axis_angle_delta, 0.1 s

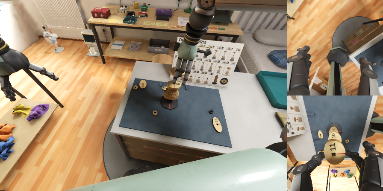R 522 -266 285, 3 10 -99, -95 31 0, 53, tips 0 -37 145, 23 78 145, 0 34 147, -23 87 141. L 495 343 332, 1 1 -100, 40 -92 0, 126, tips 0 76 145, 23 -74 147, 0 -74 147, -23 -74 147. Base. Camera 98 -14 680, 60 -11 -79, -19 -98 0

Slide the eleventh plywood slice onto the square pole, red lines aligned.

right position: 0.0 0.0 -0.5; gripper: 3.8; thumb: 0.0 0.8 -0.1; index: 0.0 0.0 0.0; middle: 0.0 -1.0 -0.2; ring: 0.0 0.0 0.0
left position: 0.0 0.0 0.0
base: 0.0 0.0 0.0
